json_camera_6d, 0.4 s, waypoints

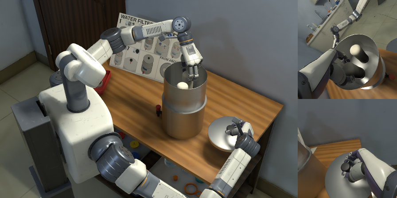R 353 130 1644, -46 6 89, 79 -43 43, 26, tips 14 26 124, 23 68 125, 5 66 125, -10 43 56, -22 41 51. L 172 -106 1684, 2 72 69, -41 -62 67, 46, tips 16 -14 124, 24 -75 125, 7 -76 125, -9 -40 58, -21 -40 53. Camera 1370, -2 -72 -69
{"right": {"position": [0.353, 0.130, 1.644], "rotation": [-0.410, -0.899, -0.154, 0.790, -0.435, 0.433], "gripper": 0.026, "thumb": [0.014, 0.026, 0.124], "index": [0.023, 0.068, 0.125], "middle": [0.005, 0.066, 0.125], "ring": [-0.010, 0.043, 0.056], "little": [-0.022, 0.041, 0.051]}, "left": {"position": [0.172, -0.106, 1.684], "rotation": [-0.912, 0.297, -0.284, -0.411, -0.624, 0.665], "gripper": 0.046, "thumb": [0.016, -0.014, 0.124], "index": [0.024, -0.075, 0.125], "middle": [0.007, -0.076, 0.125], "ring": [-0.009, -0.040, 0.058], "little": [-0.021, -0.040, 0.053]}}

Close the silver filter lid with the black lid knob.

{"right": {"position": [0.353, 0.129, 1.644], "rotation": [-0.411, -0.899, -0.154, 0.790, -0.435, 0.432], "gripper": 0.012, "thumb": [0.018, 0.048, 0.117], "index": [0.022, 0.054, 0.121], "middle": [0.006, 0.059, 0.123], "ring": [-0.010, 0.042, 0.056], "little": [-0.022, 0.042, 0.050]}, "left": {"position": [0.171, -0.107, 1.684], "rotation": [-0.336, 0.658, -0.674, -0.942, -0.219, 0.256], "gripper": 0.054, "thumb": [0.016, -0.012, 0.124], "index": [0.024, -0.081, 0.125], "middle": [0.007, -0.080, 0.125], "ring": [-0.009, -0.040, 0.061], "little": [-0.021, -0.039, 0.056]}}
